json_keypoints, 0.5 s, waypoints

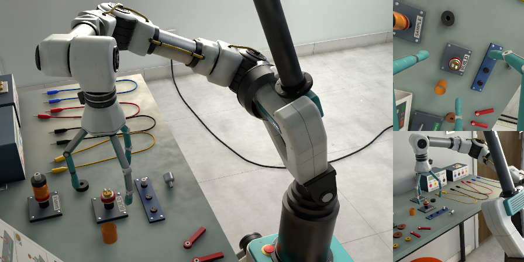R 577 73 79, 1 -1 -100, -98 20 -1, 128, tips 0 -70 199, 61 36 199, -61 35 199. Camera 668 879 766, -27 -77 -57, -94 33 0
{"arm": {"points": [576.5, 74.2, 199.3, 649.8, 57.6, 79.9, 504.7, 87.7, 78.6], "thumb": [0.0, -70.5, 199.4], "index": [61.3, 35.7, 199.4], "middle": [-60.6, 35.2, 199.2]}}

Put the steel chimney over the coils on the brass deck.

{"arm": {"points": [558.9, 73.4, 199.2, 610.0, 70.1, 79.3, 508.2, 68.0, 79.2], "thumb": [0.0, -46.3, 199.4], "index": [40.2, 22.8, 199.3], "middle": [-38.9, 22.5, 199.1]}}
